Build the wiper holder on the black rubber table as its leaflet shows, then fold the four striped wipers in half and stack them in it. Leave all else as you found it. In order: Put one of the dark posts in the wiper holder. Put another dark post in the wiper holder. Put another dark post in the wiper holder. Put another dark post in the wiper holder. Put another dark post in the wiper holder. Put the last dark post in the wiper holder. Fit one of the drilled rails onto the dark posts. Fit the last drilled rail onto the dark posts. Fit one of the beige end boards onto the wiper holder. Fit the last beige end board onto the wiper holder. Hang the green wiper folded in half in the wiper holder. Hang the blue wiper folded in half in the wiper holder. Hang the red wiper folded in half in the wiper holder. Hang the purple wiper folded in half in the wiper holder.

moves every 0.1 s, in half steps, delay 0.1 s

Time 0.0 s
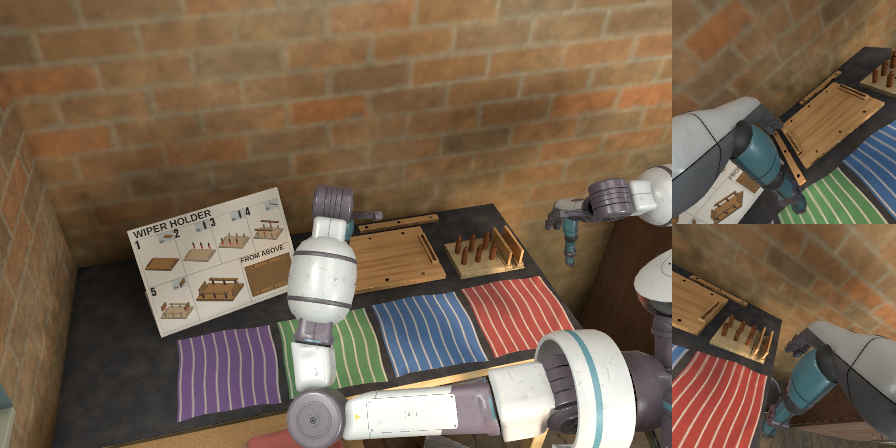C539 R647756545500600500495500600119t521486652i530630654m506630655e764709527 L504750536500600501505501400119t521514652i530370654m506370654e493765422

hold
B501501500
B502505502
B505510504
B507515506
B510519508
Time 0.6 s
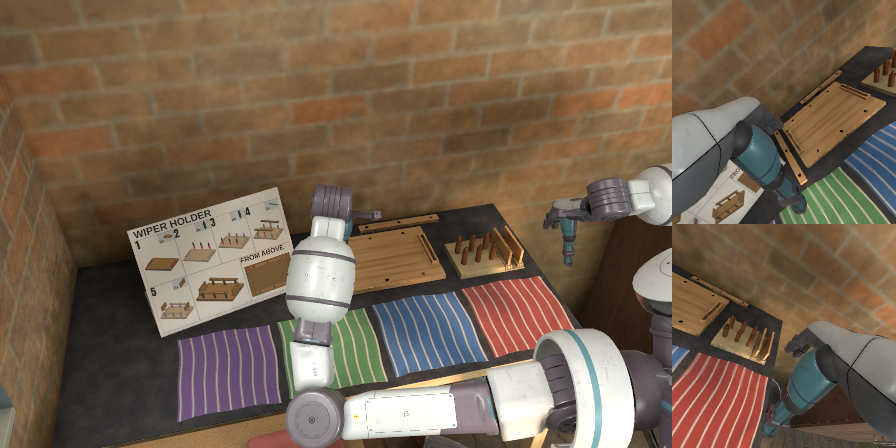C539 R644755545500600500495500600119t521486652i530630654m506630655e759709530 L501749536500600501505501400119t521514652i530370654m506370654e489765421

B512524509
B514528511
B515531512
B516534514
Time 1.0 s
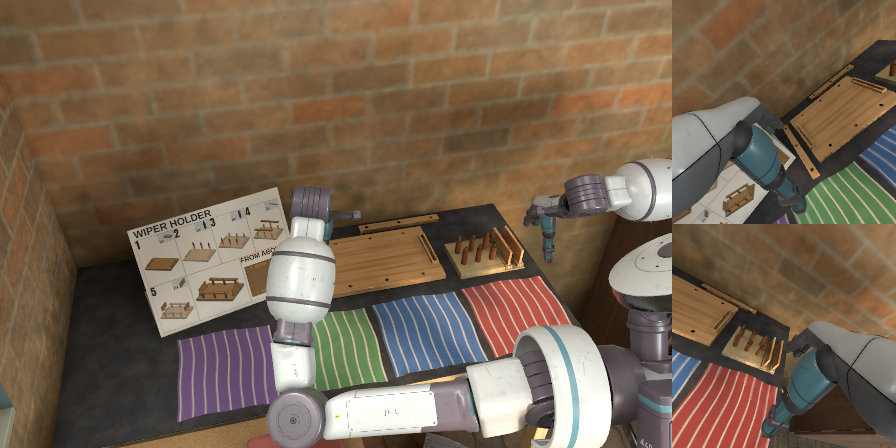C539 R629756549500600500492500600119t521486652i530630654m506630655e744709537 L486750536500600501508501400119t521514652i530370654m506370654e477765421

B518537514
B519539515
B520540516
B520541516
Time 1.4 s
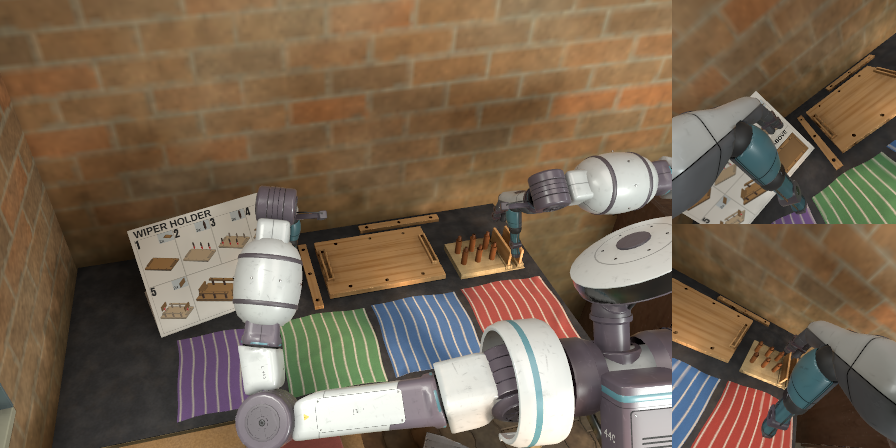C539 R610755554500600500489500599119t521486652i530630654m506630655e728709545 L468750535500600501511501401119t521514652i530370654m506370654e465765420

B520541516
B519540516
B518539516
B518537515
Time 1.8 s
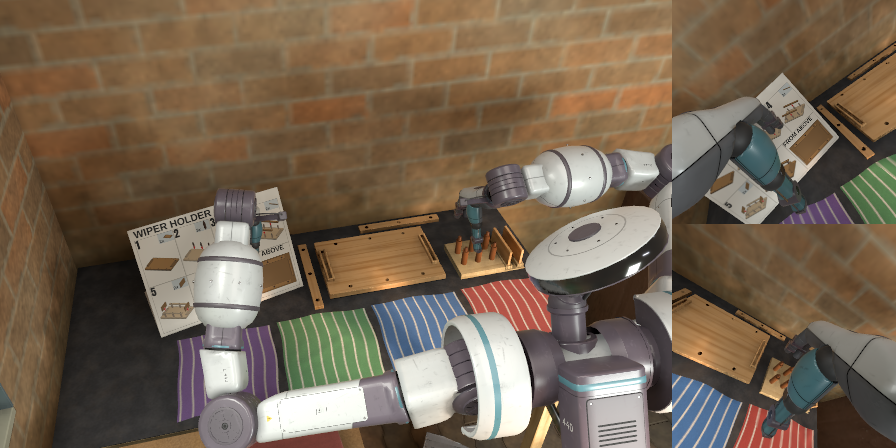C539 R586756558500600500484500599119t521486652i530630654m506630655e704709555 L445750534500600501516501401119t521514652i530370654m506370654e447765418

B517535513
B516531512
B514528511
B512524510
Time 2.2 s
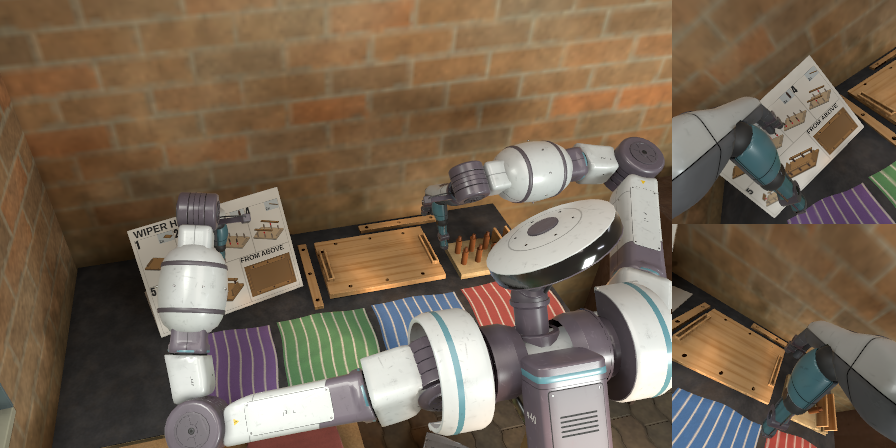C539 R565756561500600500480500598119t521486652i530630654m506630655e683709562 L425750531500600501520501402119t521514652i530370654m506370654e432765416

B509520508
B507515506
B505510504
hold
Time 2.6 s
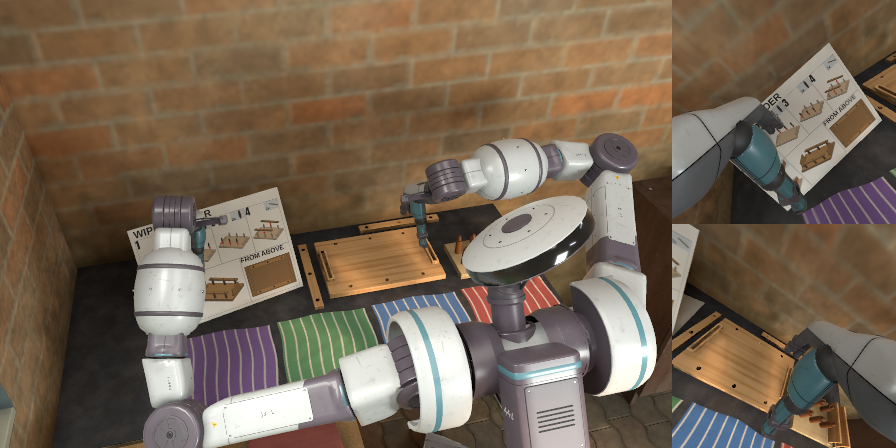C539 R552756563501600500478500598119t521486652i530630654m506630655e671709566 L413750529500600501522501402119t521514652i530370654m506370654e423765414

hold
hold
hold
hold
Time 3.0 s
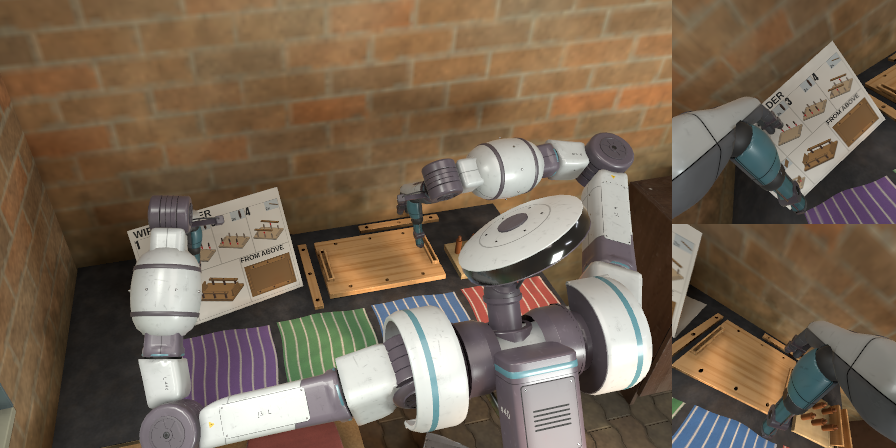C539 R551756563500600500478500597119t521486652i530630654m506630655e669709567 L412750529500600501522501403119t521514652i530370654m506370654e422765414

hold
hold
hold
hold
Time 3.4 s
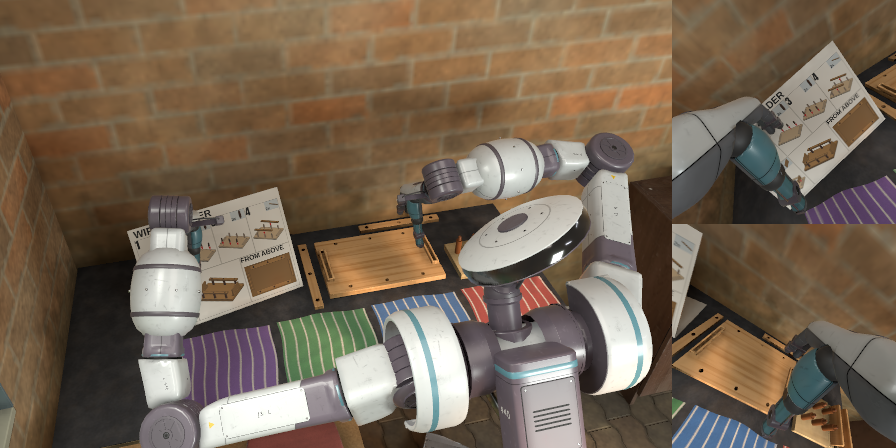C539 R551756563500600500478500597119t521486652i530630654m506630655e669709567 L412750529500600501522501403119t521514652i530370654m506370654e422765414

E488492
E463474
E428450
E396428
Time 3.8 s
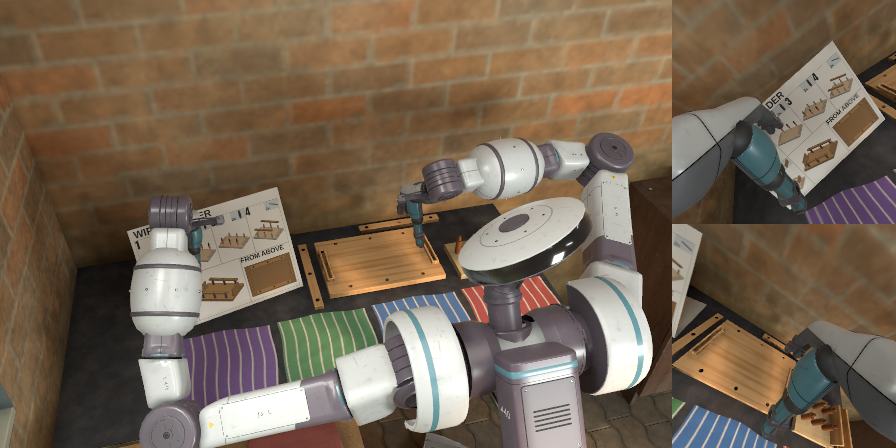C539 R551756563500600500478500597119t521486652i530630654m506630655e669709567 L412750529500600501522501403119t521514652i530370654m506370654e422765414

E377415
E375414
E392426
E426449
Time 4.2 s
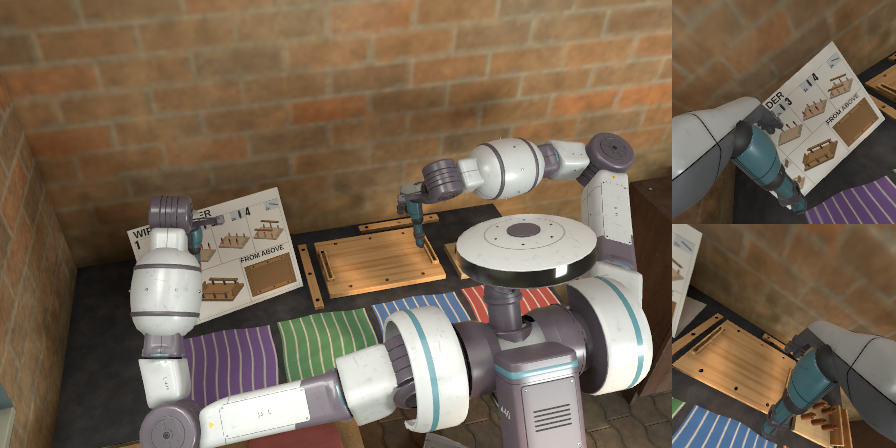C539 R551756563500600500478500597119t521486652i530630654m506630655e669709567 L412750529500600501522501403119t521514652i530370654m506370654e422765414

hold
hold
hold
hold
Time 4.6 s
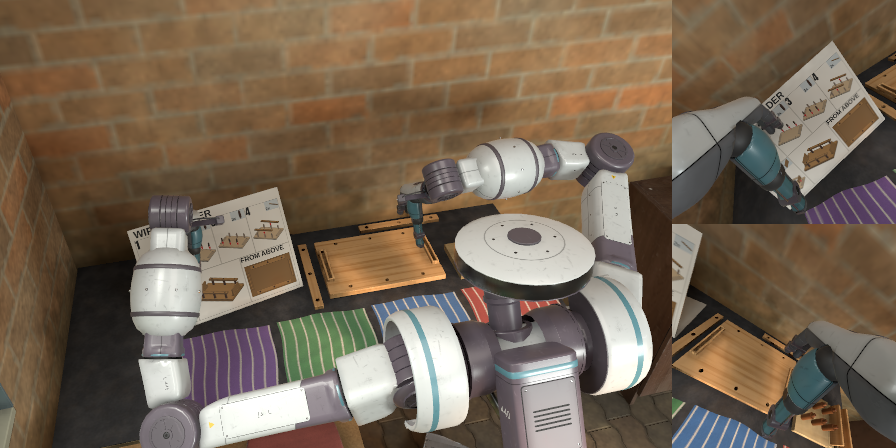C539 R551756563500600500478500597119t521486652i530630654m506630655e669709567 L412750529500600501522501403119t521514652i530370654m506370654e422765414

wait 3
E500513
E500539
E500573
E500599
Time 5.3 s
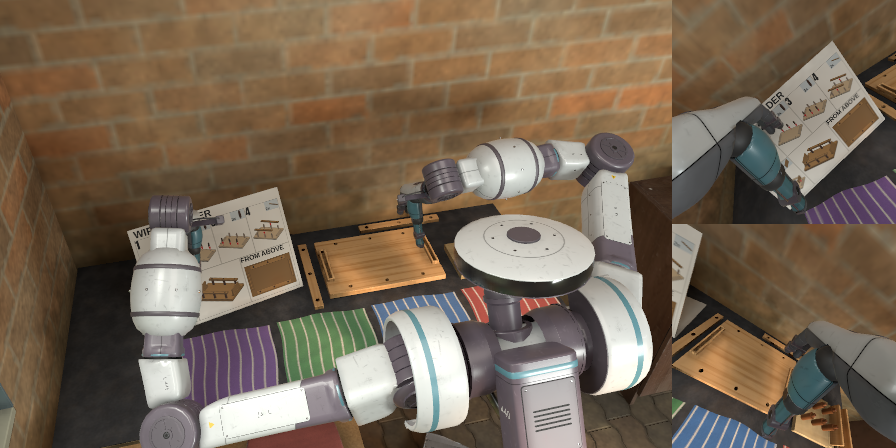C539 R551756563500600500478500597119t521486652i530630654m506630655e669709567 L412750529500600501522501403119t521514652i530370654m506370654e422765414

E500608
E500595
E500563
hold
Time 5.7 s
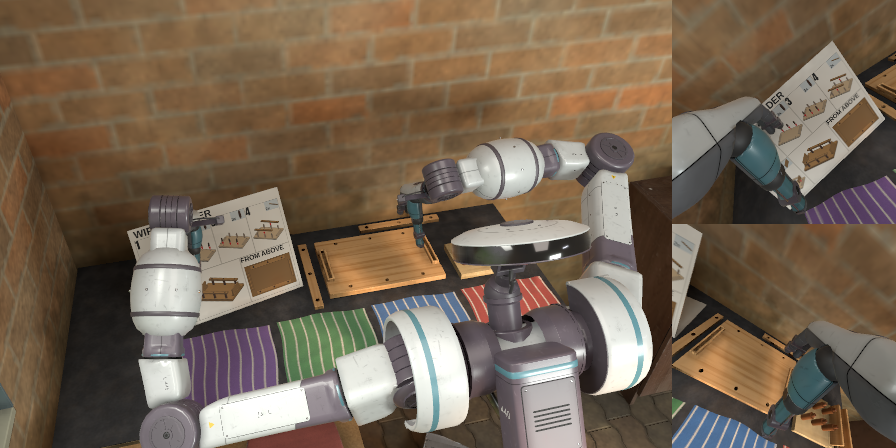C539 R551756563500600500478500597119t521486652i530630654m506630655e669709567 L412750529500600501522501403119t521514652i530370654m506370654e422765414

hold
hold
hold
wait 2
R506502501t500501501i500499501m500498500
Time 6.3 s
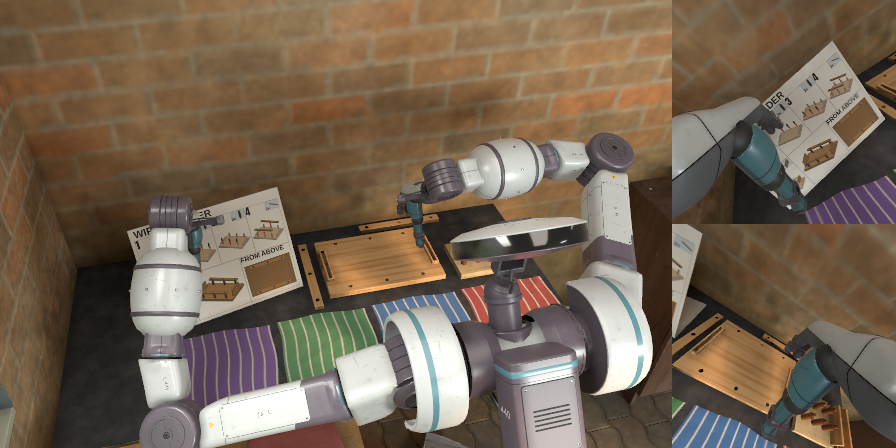C539 R551756563500600500478500597119t521486652i530630654m506630655e669709567 L412750529500600501522501403119t521514652i530370654m506370654e422765414

R513506505t500505501i500495501m500495500
R524510510t500508501i500492501m500492500
R532512512t500511501i500491500m500490500
R540514513t500512501i500495499m500489500
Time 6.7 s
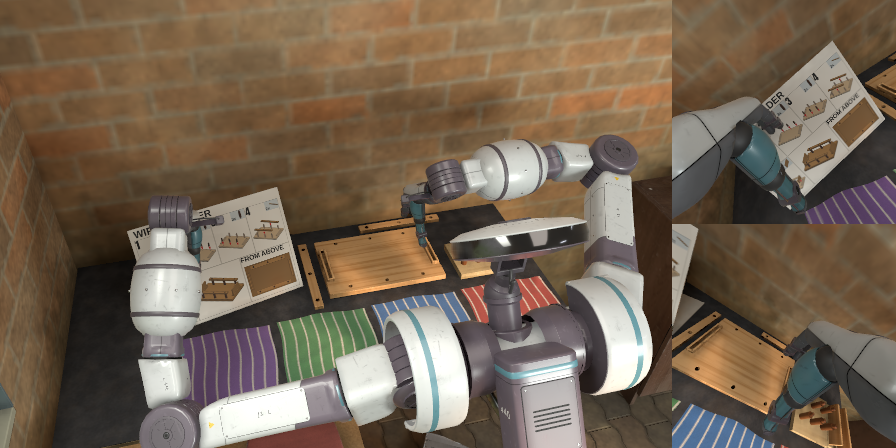C539 R554757564500600500478500597110t521491653i530619657m506624654e672710566 L412750529500600501522501403119t521514652i530370654m506370654e422765414

R544516514i500497498m500489500
R547518517i500496499m500489500e555514484
R547518517t500501498i500493499m500489500
R545518517t500504499i500490500m500488500
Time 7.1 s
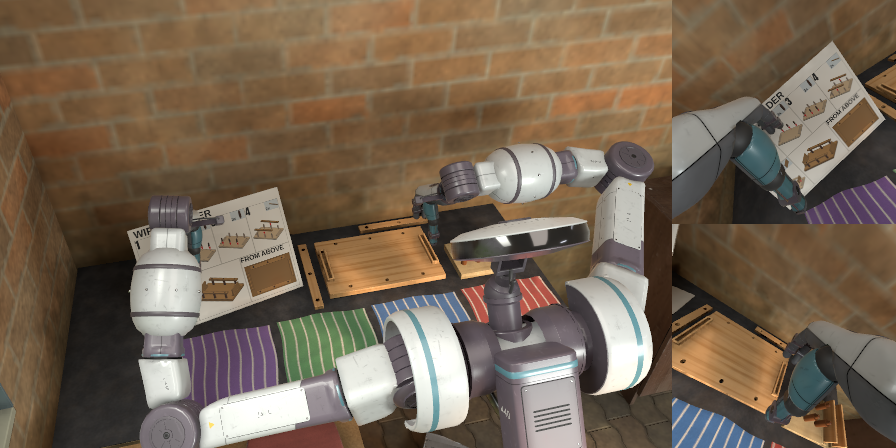C539 R563760567500600500477500597090t521502654i530614655m506610654e682714564 L412750529500600501522501403119t521514652i530370654m506370654e422765414

R545518517t500508500i500489500m500488500
R545518517t500510500i500489500m500488500
R545518517t500511500i500489500m500489500
R545518517t500510500i500489500m500489500e555514476
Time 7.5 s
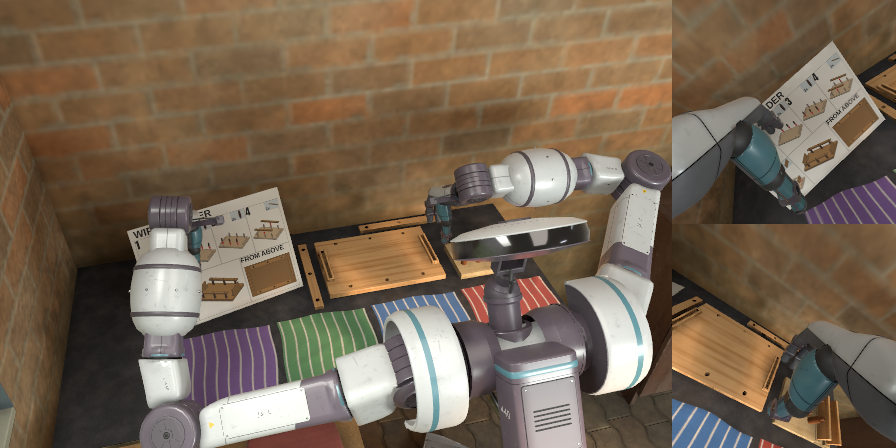C539 R572764571500600500477500597067t521511654i530601655m506596655e692718561 L412750529500600501522501403119t521514652i530370654m506370654e422765414

R547518517t500510500i500489500m500490500
R545516517t500510500i500489500m500495500
R545516517t500510500i500495500m500496500
R545518517t500511500i500495500
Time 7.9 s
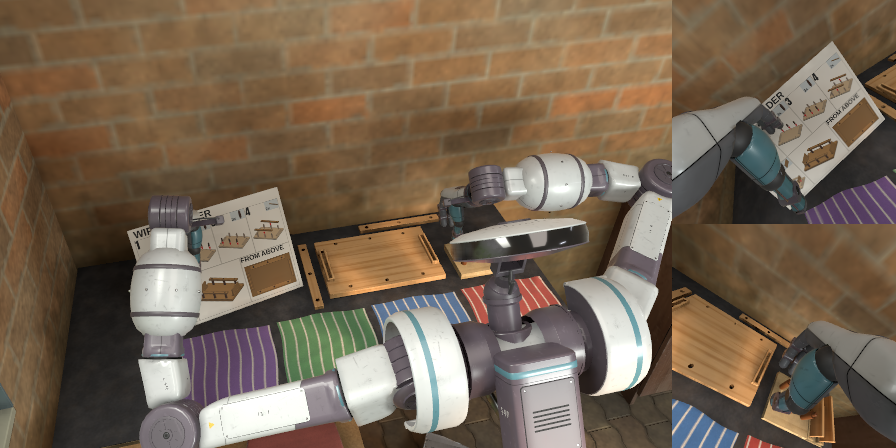C539 R582767574500600500477500597043t521523654i530587655m506585655e703721556 L412750529500600501522501403119t521514652i530370654m506370654e422766414

R543520516t500503499i500497499m500497499
R538524515t501511498i500489498m500495499e541518475
R534530512t500502500i500499500m500501500e536514476
R527536508t500505499i500499500m500499500
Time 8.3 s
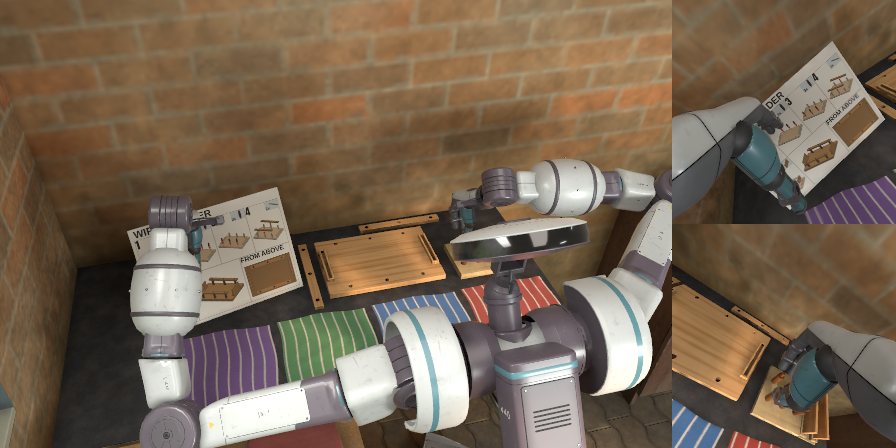C539 R590772577500600500477500597028t522532653i530580654m506581654e712726550 L412750529500600501522501403119t521514652i530370654m506370654e422766414

R521542505t499498501i500504501m500503501
R513540505
R509538504
R506530501
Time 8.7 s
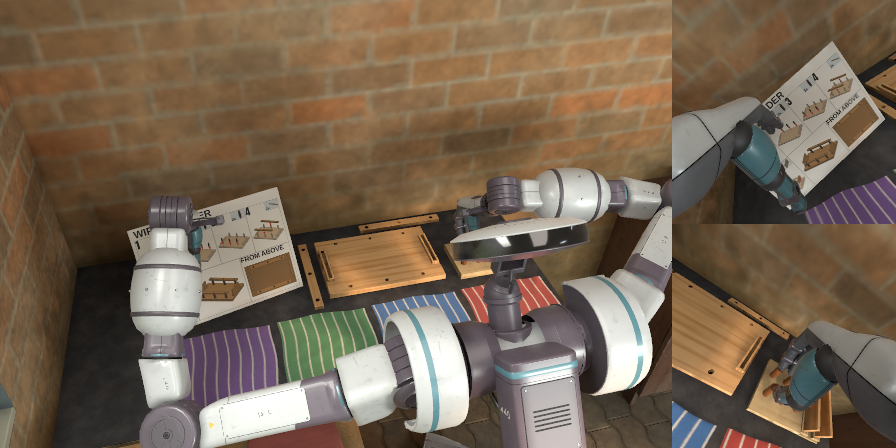C539 R594780579500600500477500597031t521532653i530583654m506584655e716730547 L412750529500600501522501403119t521514652i530370654m506370654e422765414

R504522499
R502510500
R502504500
hold
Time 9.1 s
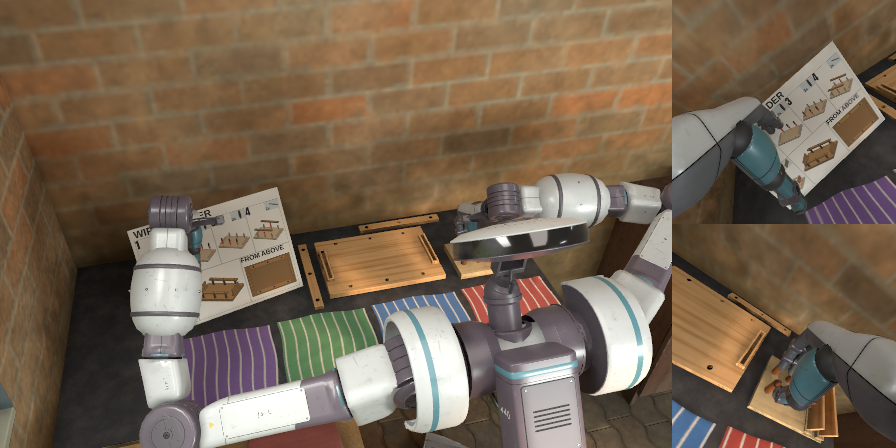C539 R595783579500600500478500597031t521532653i530583654m506584655e717732546 L412750529500600501522501403119t521514652i530370654m506370654e422765414

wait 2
R500502500
R500506500
R500510500
R500512500
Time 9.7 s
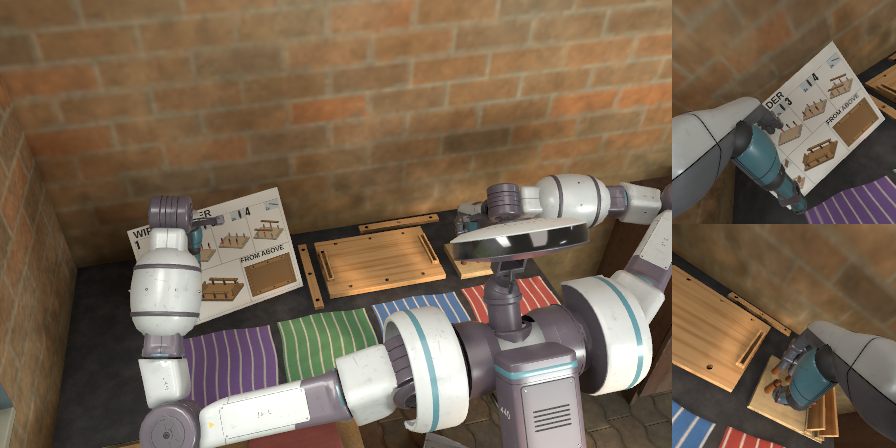C539 R595784579500600500478500597031t521532653i530583654m506584655e718733546 L412750529500600501522501403119t521514652i530370654m506370654e422765414

R500512500
R500512500e504502499
R500512502e504500499
R500512502e504498499
